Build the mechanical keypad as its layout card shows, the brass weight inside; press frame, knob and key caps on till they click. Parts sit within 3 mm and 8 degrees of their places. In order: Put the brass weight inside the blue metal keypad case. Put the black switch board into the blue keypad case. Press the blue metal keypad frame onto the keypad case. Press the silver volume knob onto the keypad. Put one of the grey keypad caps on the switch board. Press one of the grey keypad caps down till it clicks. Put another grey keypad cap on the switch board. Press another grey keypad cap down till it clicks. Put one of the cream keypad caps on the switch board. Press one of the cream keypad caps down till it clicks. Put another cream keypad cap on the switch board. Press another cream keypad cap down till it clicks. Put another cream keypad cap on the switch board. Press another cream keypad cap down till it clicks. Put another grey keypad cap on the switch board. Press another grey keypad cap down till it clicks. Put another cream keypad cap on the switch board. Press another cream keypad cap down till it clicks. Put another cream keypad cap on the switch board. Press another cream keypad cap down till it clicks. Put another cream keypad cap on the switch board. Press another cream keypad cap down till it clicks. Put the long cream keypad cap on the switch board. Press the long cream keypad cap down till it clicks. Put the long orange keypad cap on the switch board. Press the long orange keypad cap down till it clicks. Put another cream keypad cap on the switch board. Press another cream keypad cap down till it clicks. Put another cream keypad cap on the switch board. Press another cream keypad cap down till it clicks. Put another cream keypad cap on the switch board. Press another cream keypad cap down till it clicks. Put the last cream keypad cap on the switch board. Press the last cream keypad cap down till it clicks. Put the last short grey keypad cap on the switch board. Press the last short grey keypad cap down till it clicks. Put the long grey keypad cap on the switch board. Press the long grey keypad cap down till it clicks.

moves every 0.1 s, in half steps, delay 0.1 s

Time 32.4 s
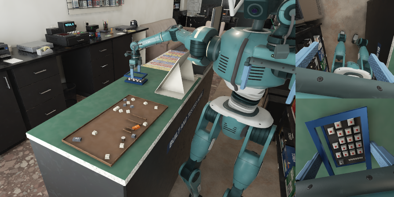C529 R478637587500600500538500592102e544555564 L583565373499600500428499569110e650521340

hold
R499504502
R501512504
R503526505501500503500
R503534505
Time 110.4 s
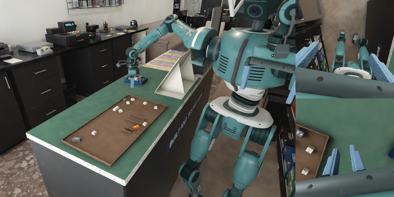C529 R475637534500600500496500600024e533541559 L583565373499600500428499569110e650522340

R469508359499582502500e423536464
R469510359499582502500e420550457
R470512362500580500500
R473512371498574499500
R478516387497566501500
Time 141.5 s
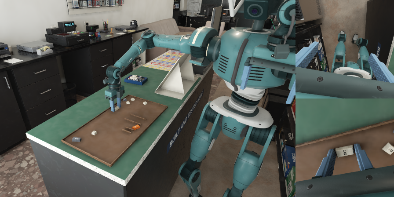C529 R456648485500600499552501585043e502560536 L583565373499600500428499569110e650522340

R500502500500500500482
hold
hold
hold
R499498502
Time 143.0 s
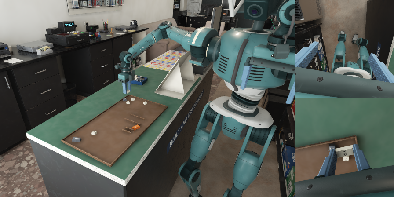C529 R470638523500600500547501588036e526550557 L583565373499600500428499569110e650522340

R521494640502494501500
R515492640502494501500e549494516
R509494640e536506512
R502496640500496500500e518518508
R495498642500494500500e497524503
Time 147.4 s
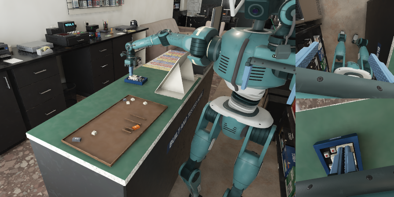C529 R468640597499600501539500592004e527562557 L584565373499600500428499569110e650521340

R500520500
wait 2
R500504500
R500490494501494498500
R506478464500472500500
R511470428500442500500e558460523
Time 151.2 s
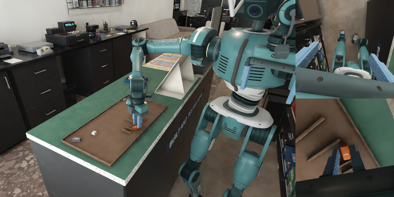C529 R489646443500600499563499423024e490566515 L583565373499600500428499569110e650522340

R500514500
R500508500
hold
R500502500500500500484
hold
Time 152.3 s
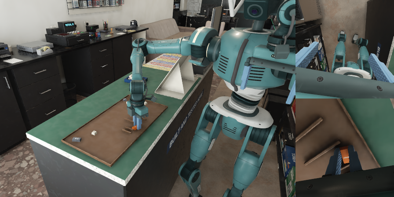C529 R489647443500600499563499423017e490567515 L583565373499600500428499569110e650522340

R506464578500562500500
R508474610500588500500
R507482625500602500500
R505490630502606501500
R502492629503606499500
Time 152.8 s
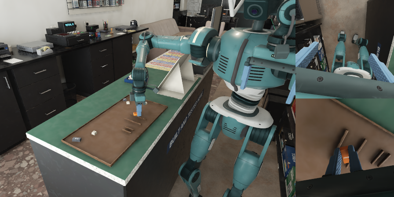C529 R490640464500600499509499400017e501560535 L583565373499600500428499569110e650522340

R497494630501608498500e596466586
R495492629500608500500
R491494628500608500500
R489496629502608501500e592474547
R485496628502608501500e583482536
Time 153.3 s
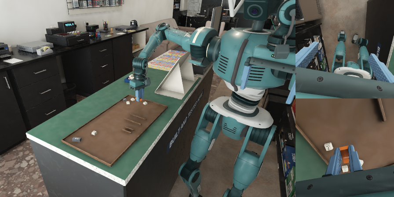C529 R489638498500600499422499437017e525551556 L583565373499600500428499569110e650522340

R482494625500606500500e572488526
R477496625500606500500e563492521
R475496627502608501500e548498514
R471498625502608501500e533500509
R467498624502606501500e520502504
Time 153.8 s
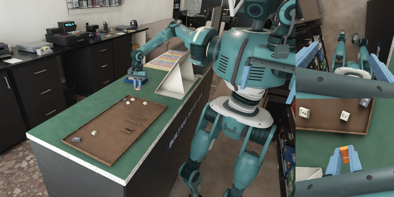C529 R484637531500600500405500530017e543548563 L583565373499600500428499569110e650522340

R465498623502606501500e506506502
R462496622502608501500e492512499
R458498621501608503500e476516496
R455500618501606503500e461518491
R455502610502596501500e450520486
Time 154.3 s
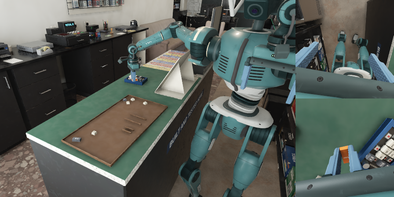C529 R474636564500600500472500596017e543551563 L583565373499600500428499569110e650522340

R458504594502584501500e442526483
R470508566502560501500e455520483
R481510538502536501500
R490506518502516501500
hold
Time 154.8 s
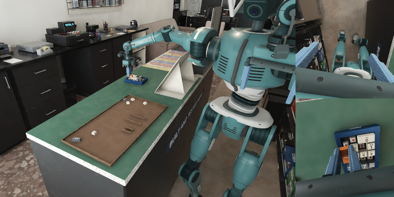C529 R465638586500600500538500592017e531557559 L583565373499600500428499569110e650522340

hold
R501500498500498500500
R500502500
R496508501
R491516503500498500500
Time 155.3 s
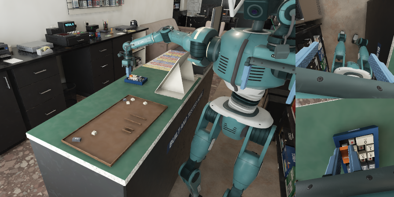C529 R465638586499600501539500592017e531557559 L583565373499600500428499569110e650522340

R491520501
R496520501
R500514500
R500506500500500500510
R500502500500500500505
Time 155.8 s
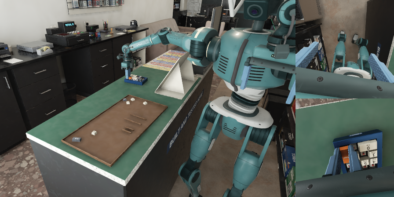C529 R463642586499600501538500593017e528559558 L583565373499600500428499569110e650522340

hold
hold
R500500500
R500490500
R500480500
R502482501
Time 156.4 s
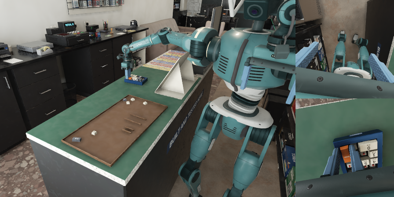C529 R463642586499600501538499593022e528558558 L583565373499600500428499569110e650522340

R502492501500500500491
R505498497
R510500495
R509500497500500500494
hold
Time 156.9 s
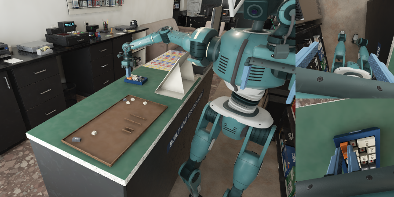C529 R464639586499600501538500593013e530557559 L583565373499600500428499569110e650522340

hold
hold
R501504498
R501510498
R500516500
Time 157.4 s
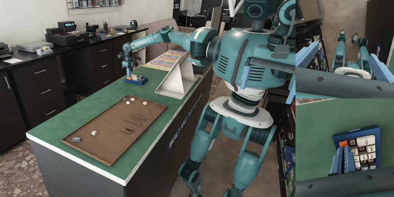C529 R465640585499600501538500593003e530557559 L583565373499600500428499569110e650522340

R500520500
R500520500
hold
hold
R500506500
R499494496498496499500
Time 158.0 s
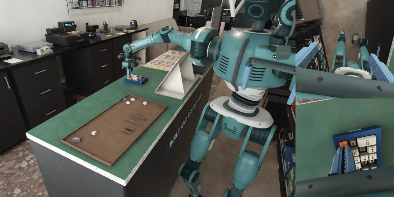C529 R465641585499600501538500593003e530557559 L584565373499600500428499569110e650522340

R499480472500476500500
R500468443500452500521e526480511
R504476413500426500500e530484512
R505492394500408500500e527484509
R511502386501400498500e517490506
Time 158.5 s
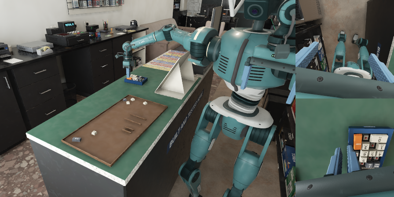C529 R465636575499600500507500600018e535554561 L583565373499600500428499569110e650522340

R517502384501398498500
R525502386498398499500
R530504390498398499500e508496503
R537506394498398499500e508500503
R543506396498398499500e502496501
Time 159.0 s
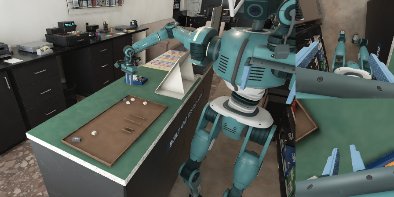C529 R471637545499600501424499565024e538551562 L583565373499600500428499569110e650522340

R550506399499398497500e498492499
R555508398499398497500e492494497
R562510402498398499500e487496494
R567512406500400500500e485494495
R566514416500410500500e479496493
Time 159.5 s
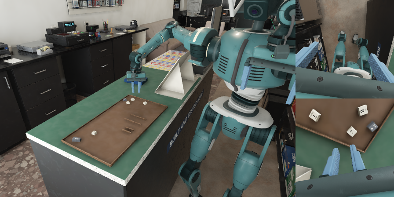C529 R484638518499600499403499478024e537550561 L583565373499600500428499569110e650522340

R559516431498424499500e473500487
R542520455499448497500e476502490
R525520475501470498500
R510512489500488500500
hold
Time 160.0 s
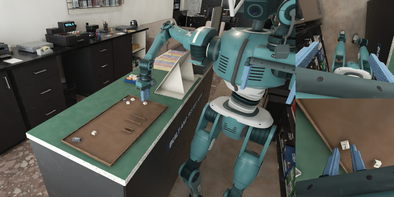C529 R498643502500600499432499427024e531550559 L583565373499600500428499569110e650522340

hold
R497500501
R497502501
R497510501500502500500
R496518501500504500500
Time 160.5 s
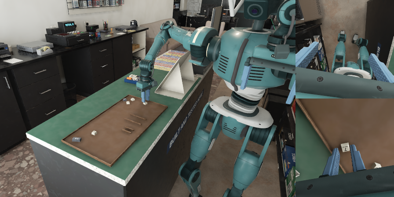C529 R498643502500600499433499426024e530550559 L583565373499600500428499569110e650522340

R496522501
R500522500
R502516501
R500508500
hold
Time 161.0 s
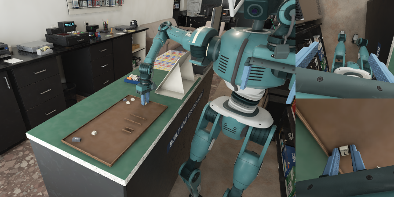C529 R497648502500600499432499427024e527550557 L583565373499600500428499569110e650522340

R500502500500500500484
hold
hold
hold
R500500500
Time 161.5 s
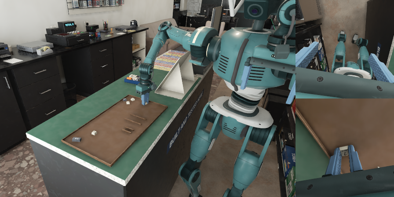C529 R497648502500600499432499427017e527550557 L583565373499600500428499569110e650522340

R500488500
R497470508500506500500
R495460540500534500500e554490522
R489462577500568500500e580488531
R486472607500594500500e586488526
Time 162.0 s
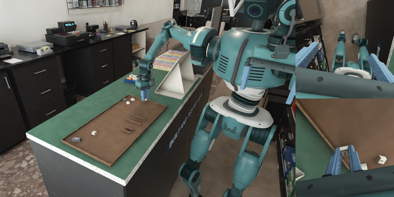C529 R497642508500600499421499439017e533549560 L583565373499600500428499569110e650522340

R483480621500606500500e582484521
R483486627500610500500e571490515
R481490627500612500500e554500509
R483494627500612500500e540500505
R481494627502612501500e528504503
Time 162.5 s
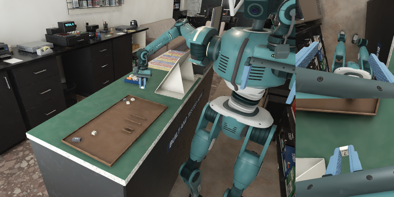C529 R492638539500600499405500532017e552547565 L583565373499600500428499569110e650521340

R481492628502610501500e512508502
R481494627502610501500e504508501
R483498627502612501500e489512501
R480498624502610501500e479516499
R483500616500602500500e469518498
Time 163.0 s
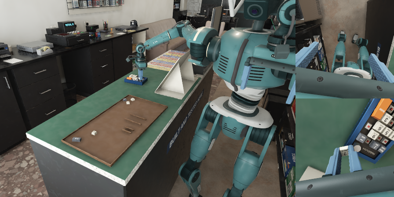C529 R487637573499600500478500597017e555549565 L583565373499600500428499569110e650522340

R485502602502590501500e465520497
R489508572502564501500
R492510542502538501500
R496508520502516501500
hold
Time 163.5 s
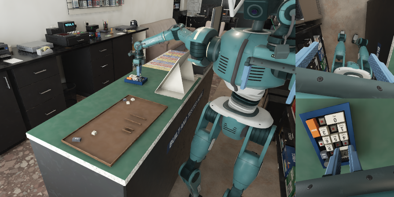C529 R483638593499600500537500593017e548554565 L583565373499600500428499569110e650522340

hold
hold
R496506501501500498500
R491512501
R491516501
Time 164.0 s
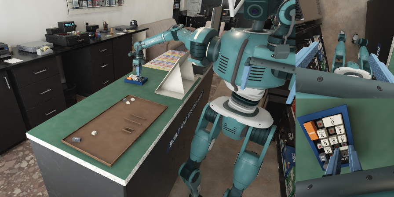C529 R483639594500600501538500593017e547554564 L583565373499600500428499569110e650522340

R497516501
R500512500
R500506500500500500510
R500502500500500500505
hold
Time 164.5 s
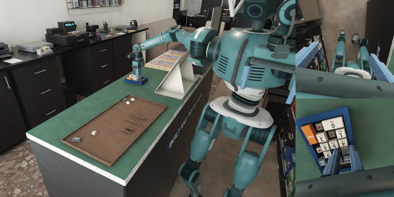C529 R482642594500600501538500592025e545556564 L583565373499600500428499569110e650522340

hold
R500498500
R500490500
R500482500
R500486500
R500494500
